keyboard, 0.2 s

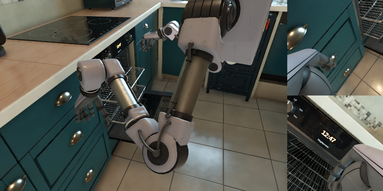R -10 438 1184, -36 92 14, -88 -39 28, 0, tips 15 41 124, 21 51 125, 5 50 125, -11 51 122, -29 52 109. L -192 474 558, 26 95 -16, 77 -31 -56, 96, tips 15 12 123, 26 -105 124, 5 -106 125, -16 -106 122, -40 -102 103. Base. Camera 1219, -2 56 83, 100 4 0

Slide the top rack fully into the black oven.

R> a6 f15 s15 i1 q6 j5
